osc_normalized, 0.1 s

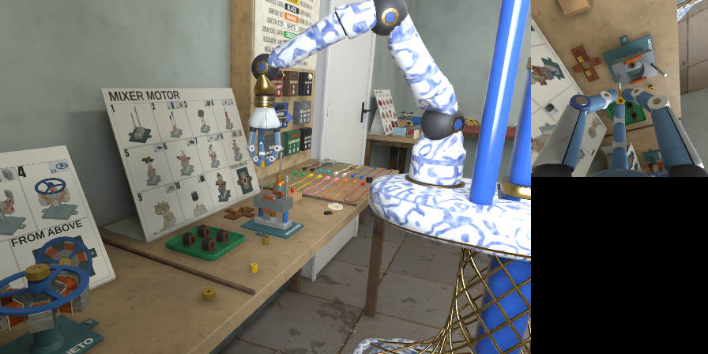R 488 251 193, 0 0 -100, -63 78 0, 9, tips 0 -11 147, 10 7 147, -13 7 146. Base. Camera -37 1170 412, 47 -85 -25, -87 -49 3

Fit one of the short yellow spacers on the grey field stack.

[0.001, 0.000, -0.009, 0.000, 0.000, 0.000, 1.00, 0.000, 0.000, 0.000, 0.000, 0.000, 0.000, 0.000, 0.000, 0.000, 0.000, 0.000, 0.000]
